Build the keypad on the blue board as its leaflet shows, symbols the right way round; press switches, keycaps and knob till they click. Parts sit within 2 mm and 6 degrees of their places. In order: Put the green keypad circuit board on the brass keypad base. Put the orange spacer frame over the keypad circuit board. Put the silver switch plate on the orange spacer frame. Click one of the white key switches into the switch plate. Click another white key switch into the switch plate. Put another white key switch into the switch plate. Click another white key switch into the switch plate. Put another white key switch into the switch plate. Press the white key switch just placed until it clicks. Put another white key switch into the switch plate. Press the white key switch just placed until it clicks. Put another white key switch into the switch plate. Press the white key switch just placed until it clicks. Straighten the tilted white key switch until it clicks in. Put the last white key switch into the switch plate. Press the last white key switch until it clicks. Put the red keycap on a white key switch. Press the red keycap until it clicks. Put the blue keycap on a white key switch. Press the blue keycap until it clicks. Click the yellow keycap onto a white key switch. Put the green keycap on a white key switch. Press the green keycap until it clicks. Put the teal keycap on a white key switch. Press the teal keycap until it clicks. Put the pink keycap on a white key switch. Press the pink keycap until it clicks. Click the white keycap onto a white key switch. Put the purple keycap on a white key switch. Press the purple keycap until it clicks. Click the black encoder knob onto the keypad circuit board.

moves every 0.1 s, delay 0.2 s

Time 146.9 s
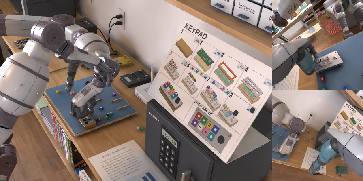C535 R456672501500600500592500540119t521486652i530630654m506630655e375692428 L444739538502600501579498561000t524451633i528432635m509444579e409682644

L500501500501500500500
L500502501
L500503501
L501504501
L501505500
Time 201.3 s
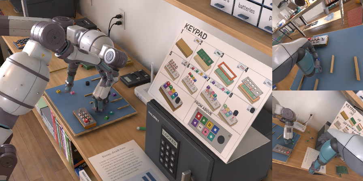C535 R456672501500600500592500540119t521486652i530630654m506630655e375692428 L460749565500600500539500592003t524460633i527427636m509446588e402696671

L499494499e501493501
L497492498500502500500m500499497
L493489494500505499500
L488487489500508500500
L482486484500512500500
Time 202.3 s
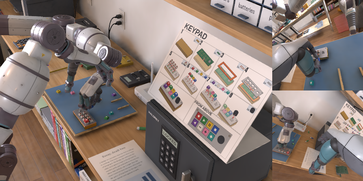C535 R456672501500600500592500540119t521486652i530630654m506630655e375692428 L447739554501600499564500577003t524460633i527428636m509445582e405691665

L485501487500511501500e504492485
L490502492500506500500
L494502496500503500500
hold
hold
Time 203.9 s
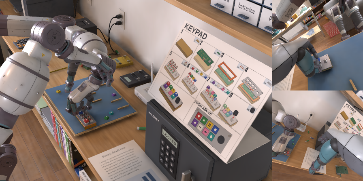C535 R456672501500600500592500540119t521486652i530630654m506630655e375692428 L438741546498600500579501561003t524460633i527428636m509445582e407688655

hold
Lt500498500i500502499
L500499500t501500500i500501500
L500497500t500501500i500499500
L500497500
L500497500t500502500i500498500
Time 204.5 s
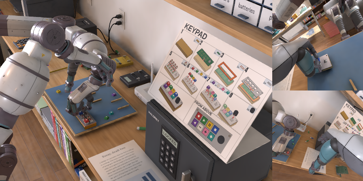C535 R456672501500600500592500540119t521486652i530630654m506630655e375692428 L438742546499600500579501561003t524460634i527428636m509445582e407689655

L500497500t500504500i499494500m500501504
L499497499i499494499m500500507
L497496498t500501500m500500508
L494496495499500500500m500500506
L492497494m500500504
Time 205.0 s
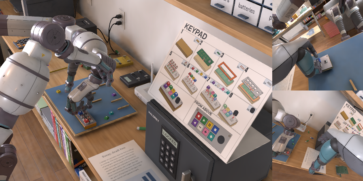C535 R456672501500600500592500540119t521486652i530630654m506630655e375692428 L438740546499600500579501561009t524464634i526422636m509446585e407688655

L493498495
L495499496m500500502e500496500
Le500496501
hold
hold
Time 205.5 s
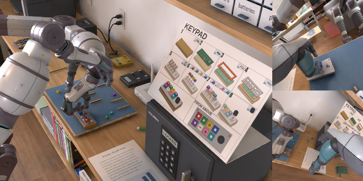C535 R456672501500600500592500540119t521486652i530630654m506630655e375692428 L434739544499600499579501561010t524463634i526421635m509446592e407687654

L500500500
hold
L500503500
L500505500
L500507500
L500508500
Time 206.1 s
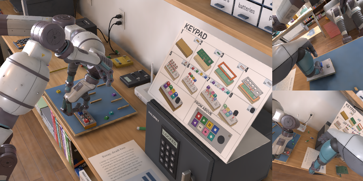C535 R456672501500600500592500540119t521486652i530630654m506630655e375692428 L434739544499600499579502561010t524463634i526421635m509446593e407687654

L500508500
L499509500t500500501
L499508499500500500500
hold
hold
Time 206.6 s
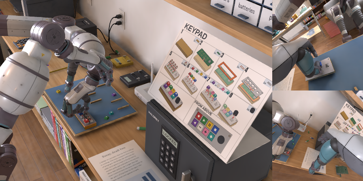C535 R455671501500600500592500540119t521486652i530630654m506630655e375692428 L434741544499600499579501561009t524463632i526421635m509446593e407688654

L500504499t501501503i500499500
L500500499
L500497500
L499495501t500501502
L496494507499499500500
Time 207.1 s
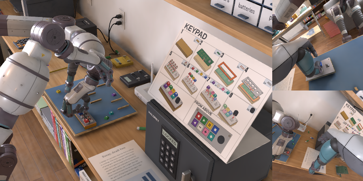C535 R456672501500600500592500540119t521486652i530630654m506630655e375692428 L434740544499600500579501561010t525463634i526420635m509446593e407688654

L492494514500497500500t500500499e496495521
L485494528500495500500e492494537
L477493541500493500500e486496553
L471496552500491500500e479500565
L468499558500490501500e472501570
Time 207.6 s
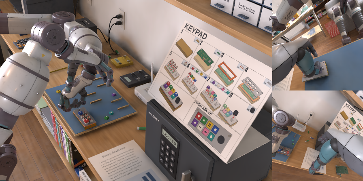C535 R456672501500600500592500540119t521486652i530630654m506630655e375692428 L429737552500600500576500565011t525464634i526420635m509446593e405686663

L467505560500490501500e466503570
L468510558500490501500e462505566
L470513553500490501500e460507560
L473513547500492501500e462506550
L481510534500494501500e471504534
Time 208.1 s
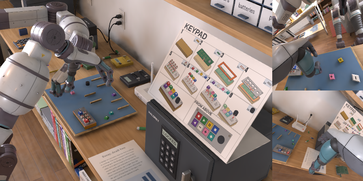C535 R456672501500600500592500540119t521486652i530630654m506630655e375692428 L412740585501600500561500579011t525464634i526420635m509446593e386687706

L489507521
L495504509501499501500
hold
hold
hold
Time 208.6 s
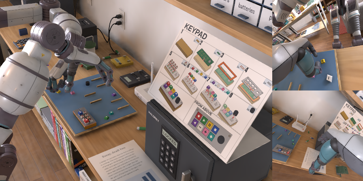C535 R456672501500600500592500540119t521486652i530630654m506630655e375692428 L406743596501600500556500583011t525464634i526420635m509446593e377689717

L499500501500499500500
L498500503500497500500
L497501505500495500500
L496504506500494500500
L496507506500495500500
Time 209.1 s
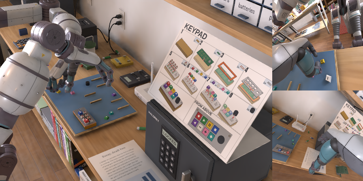C535 R456672501500600500592500540119t521486652i530630654m506630655e375692428 L405743597500600500554500584011t525464634i526420635m509446593e376689717

L497508504500496500500
L499509502
L500510501
L500508500
L500505500
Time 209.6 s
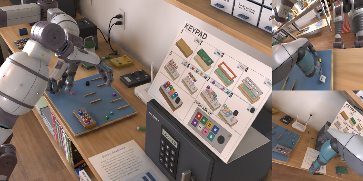C535 R456672501500600500592500540119t521486652i530630654m506630655e375692428 L404747599500600500547500588011t525464634i526420635m509446593e372691721

hold
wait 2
Lt499497500i500503500
Lt500496500i501505500
hold
Lt500497500i501505500
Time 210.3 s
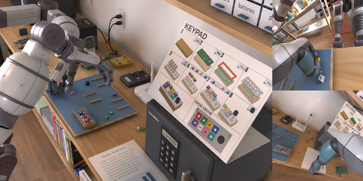C535 R456672501500600500592500540119t521486652i530630654m506630655e375692428 L404749599500600500547500588009t524463634i526421635m509446593e372692721

Lt500498500i500505500
Lt500498500i500505500
Lt500501500i500501500
Lt500499498i500502498m500500499
Lt500497498i501503498m500501496
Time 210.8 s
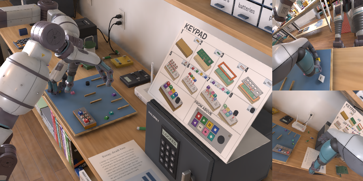C535 R456672501500600500592500540119t521486652i530630654m506630655e375692428 L404749599500600500548500588003t524459634i527427636m509446593e372692721

Lt500496498i501504498
Lm500500496
L499499500m500500496
L501497498i500504499m500500496e502496499
L503496495m500500496e506495495
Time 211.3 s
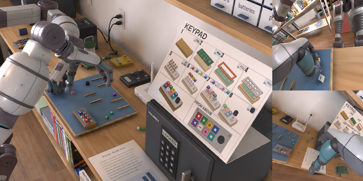C535 R456672501500600500592500540119t521486652i530630654m506630655e375692428 L404749599500600500547500588002t524460633i527428635m509446588e372692721

L507494490500502500500e512494489
L512491483500504500500m500500497
L517488474501505500500
L521487467501507500500m500499498
L525486462501508499500e534491458
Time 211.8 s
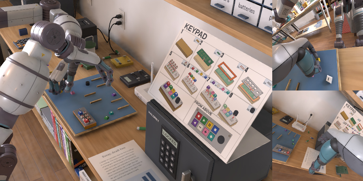C535 R456672501500600500592500540119t521486652i530630654m506630655e375692428 L408746593500600500551499586002t524460633i527428636m509446583e377690716

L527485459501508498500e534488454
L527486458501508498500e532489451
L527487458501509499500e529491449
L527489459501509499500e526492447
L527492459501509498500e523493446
